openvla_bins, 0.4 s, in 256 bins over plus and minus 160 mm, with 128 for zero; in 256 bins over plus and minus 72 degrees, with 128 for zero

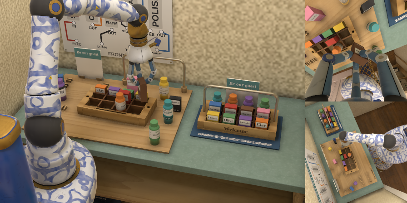R -40 -78 1637, 4 81 58, 27 55 -79, 21, tips 0 -18 145, 16 9 146, -17 10 146. Base. Camera 1091, -3 -81 -58

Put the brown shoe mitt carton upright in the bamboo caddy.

77 105 158 127 91 101 12 128 128 128 128 128 128 128 128 128 128 128 128
